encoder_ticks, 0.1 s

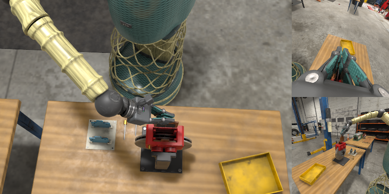R joints 128 3 65 90 7 -42 104, 585 388 435, -34 75 -57, 91 41 0, 5. Torso joints 546. Base. Camera 889 468 1435, -32 -17 -93, -46 89 -1
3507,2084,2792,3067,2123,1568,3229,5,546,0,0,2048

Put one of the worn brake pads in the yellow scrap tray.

3509,2085,2793,3065,2125,1566,3230,0,547,0,0,2048
